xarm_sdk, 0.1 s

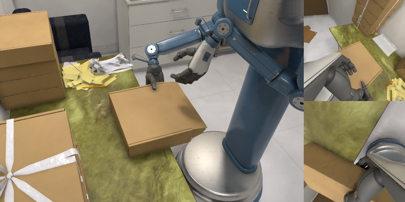R 416 -209 44, 20 98 4, 0 4 -100, 92, tips 22 10 177, 30 123 178, 6 124 178, -18 124 173, -39 124 155. L 346 -123 274, 44 -64 -63, -35 -77 54, 65, tips 21 -23 176, 30 -109 178, 6 -109 178, -18 -110 173, -39 -113 155. Camera 822 816 1019, -27 -69 -68, -94 33 3
right.set_servo_cartesian([416.4, -209.5, 43.9, -87.8, 0.2, -11.8])
right.set_gripper_position(574)
right.move_thumb(21.7, 9.9, 176.6)
right.move_index(30.0, 122.7, 177.8)
right.move_middle(6.1, 123.8, 177.8)
right.move_ring(-17.5, 124.1, 172.6)
right.move_little(-38.7, 123.6, 155.0)
left.set_servo_cartesian([346.5, -123.0, 274.4, 139.4, -34.1, 1.2])
left.set_gripper_position(404)
left.move_thumb(21.0, -23.0, 176.4)
left.move_index(29.9, -109.2, 178.0)
left.move_middle(6.1, -108.9, 177.7)
left.move_ring(-17.5, -110.3, 172.6)
left.move_little(-38.8, -113.3, 154.8)

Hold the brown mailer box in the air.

right.set_servo_cartesian([416.5, -209.5, 43.9, -87.8, 0.2, -11.8])
right.set_gripper_position(503)
right.move_thumb(21.7, 13.8, 176.6)
right.move_index(30.0, 116.7, 177.8)
right.move_middle(6.1, 118.8, 177.8)
right.move_ring(-17.5, 119.1, 172.5)
right.move_little(-38.6, 118.6, 155.0)
left.set_servo_cartesian([346.4, -123.3, 274.4, 139.4, -34.1, 1.2])
left.set_gripper_position(405)
left.move_thumb(21.1, -22.9, 176.4)
left.move_index(29.9, -108.8, 177.9)
left.move_middle(6.2, -109.0, 177.8)
left.move_ring(-17.6, -110.7, 172.6)
left.move_little(-38.8, -113.2, 154.8)
